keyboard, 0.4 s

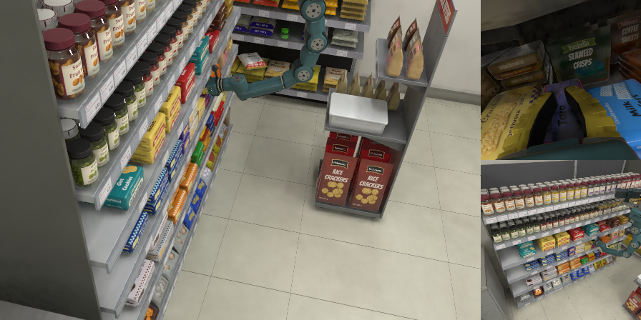R -149 1249 1975, -94 29 19, 20 0 98, 16. Base. Camera 2039, 4 65 76, 100 -6 0

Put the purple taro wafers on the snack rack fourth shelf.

> d31 f2 s7 k1 l7 x2
